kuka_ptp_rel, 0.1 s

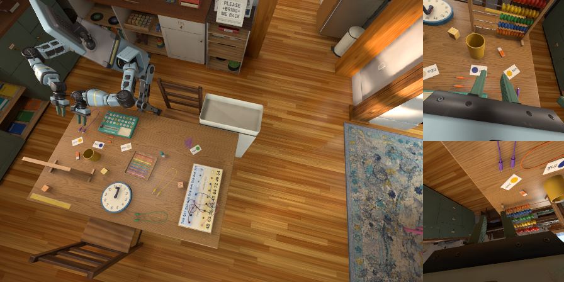R joints 134 21 -102 99 -126 69 -98, 640 -40 189, 70 8 -71, -12 99 -1, 32. L joints 129 37 -92 109 51 -83 83, 628 169 214, 70 10 -71, 14 -99 0, 32. Torso joints 332. Base. Camera 709 1239 1417, -32 -13 -94, -47 88 4

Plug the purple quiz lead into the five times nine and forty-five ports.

R: PTP_REL {A1 -2.25, A2 -2.26, A3 -1.05, A4 -2.78, A5 -2.17, A6 -1.27, A7 1.08}
L: PTP_REL {A1 -1.70, A2 -0.06, A3 -1.10, A4 -1.07, A5 -2.08, A6 1.82, A7 0.48}
SET_torso({t1 -0.8})
